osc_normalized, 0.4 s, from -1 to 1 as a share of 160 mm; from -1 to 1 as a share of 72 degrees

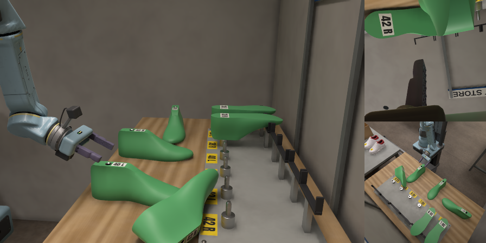R 405 249 123, 90 -6 -44, 7 100 0, 72. Base. Camera 688 -452 433, -10 95 -29, 99 10 0

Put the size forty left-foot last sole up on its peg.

[-0.051, 0.003, -0.303, 0.000, 0.000, 0.000, -1.00, 0.000, 0.000, 0.000]
